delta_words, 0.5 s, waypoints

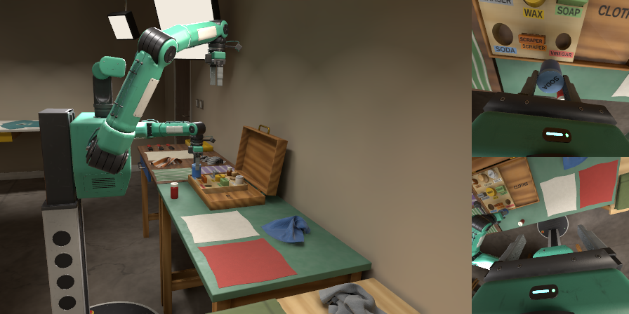R -81 43 1478, 0 100 0, 29 0 -96, 110. L -198 504 1828, -1 100 -1, 29 -1 -96, 49. Base. Camera 648, 1 24 97, 100 -3 0

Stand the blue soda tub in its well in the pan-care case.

R right 0 L right 9 down 12 away 133 tipaway 0 close 5
